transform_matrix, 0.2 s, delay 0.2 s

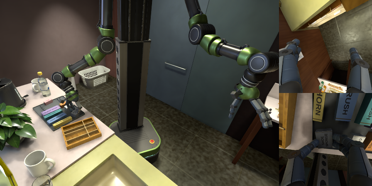R 124 -476 42, 0 0 -100, -74 -67 0, 34, tips 0 -26 145, 12 26 146, -12 25 147. L 727 221 305, 48 0 -88, -88 0 -48, 126, tips 0 75 145, 12 -74 147, -12 -74 147. Base. Camera 1002 -383 711, -78 32 -54, 35 94 6
right matrix: 0.673 -0.740 0.001 0.124 -0.740 -0.673 0.002 -0.476 -0.001 -0.002 -1.000 0.042; gripper: 0.034; thumb: 0.000 -0.026 0.145; index: 0.012 0.026 0.146; middle: -0.012 0.025 0.147
left matrix: 0.000 -0.879 0.478 0.727 -1.000 0.000 0.000 0.221 0.000 -0.478 -0.879 0.305; gripper: 0.126; thumb: 0.000 0.075 0.145; index: 0.012 -0.074 0.147; middle: -0.012 -0.074 0.147
base: 0.000 0.000 0.000

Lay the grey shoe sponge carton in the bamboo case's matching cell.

right matrix: 0.673 -0.740 -0.001 0.124 -0.740 -0.673 0.002 -0.475 -0.002 0.000 -1.000 0.040; gripper: 0.016; thumb: 0.000 -0.023 0.145; index: 0.012 0.023 0.147; middle: -0.012 0.022 0.147
left matrix: 0.000 -0.878 0.478 0.727 -1.000 0.000 0.000 0.221 0.000 -0.478 -0.878 0.305
